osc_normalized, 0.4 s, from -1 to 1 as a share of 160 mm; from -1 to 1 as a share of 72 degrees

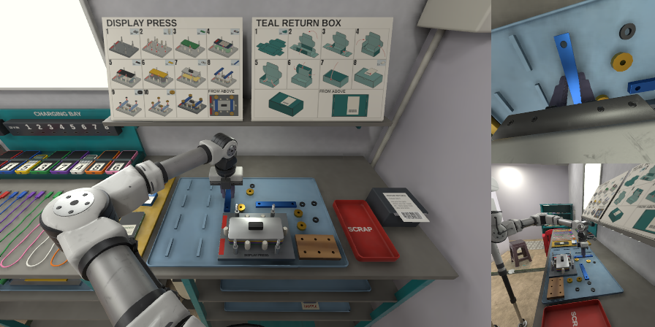R 766 65 18, 5 0 -100, 0 -100 0, 21. Base. Head 0 38. Camera 256 0 564, 79 0 -62, 0 -100 0

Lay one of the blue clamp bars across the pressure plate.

[-0.012, -0.001, 0.095, 0.000, 0.000, 0.000, 0.79, 0.000, 0.000, 0.000, 0.000, 0.000]
